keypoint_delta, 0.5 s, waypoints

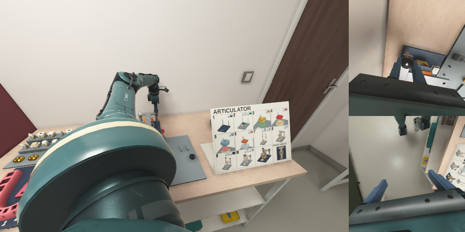R 386 141 -36, 0 100 0, -50 0 86, 110. L -128 398 708, 0 100 0, 20 0 -98, 27. Base. Head 60 32. Camera 513, 0 53 85, 100 0 0

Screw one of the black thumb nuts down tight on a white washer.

R500500500 L500500500476500507524500492 B500500500 E499500
